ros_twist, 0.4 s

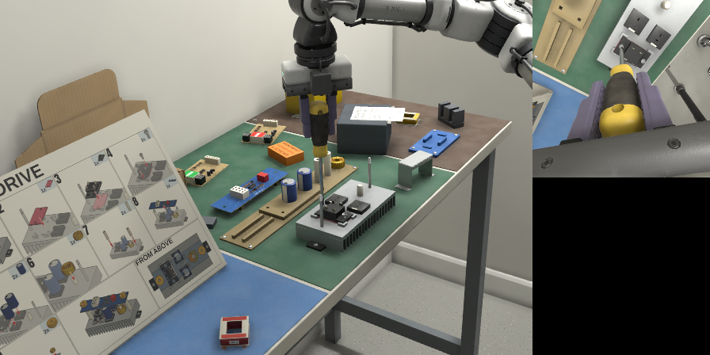R 650 230 202, 0 0 -100, -36 -93 0, 31. Base. Camera -306 831 697, 79 -41 -46, -49 -87 -7

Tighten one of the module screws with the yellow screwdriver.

twist: {linear: {x: 0.000, y: 0.004, z: 0.000}, angular: {x: 0.00, y: 0.00, z: 1.95}}
gripper: {position: 0.022}
cmd_vel: {linear: {x: 0.000, y: 0.000}, angular: {z: 0.000}}
